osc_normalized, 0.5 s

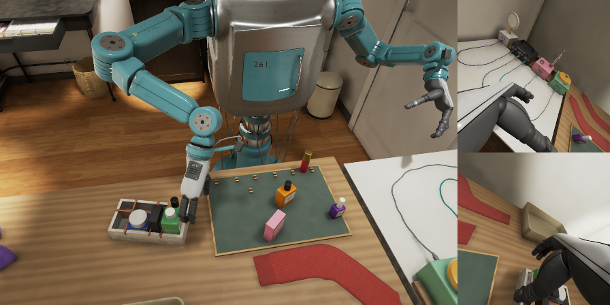R 556 -293 146, 0 1 -100, 85 -52 0, 75, tips 15 2 125, 21 92 125, 4 91 126. L 403 401 208, 43 -81 -41, -68 -59 44, 96, tips 15 12 123, 21 -106 124, 4 -106 125. Base. Camera 983 -286 802, -67 11 -74, 16 99 0

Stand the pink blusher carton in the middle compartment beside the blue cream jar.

[0.121, 0.679, -0.039, 0.352, -0.269, -0.268, -0.56, 0.000, 0.000, 0.000, 0.000, 0.000, 0.000, 0.000, 0.000, 0.000, 0.000, 0.000, 0.000, 0.000, 0.000, 0.000, -1.00, 0.000, 0.000, 0.000, 0.000, 0.000, 0.000, 0.000, 0.000, 0.000, 0.000, 0.000, 0.000]
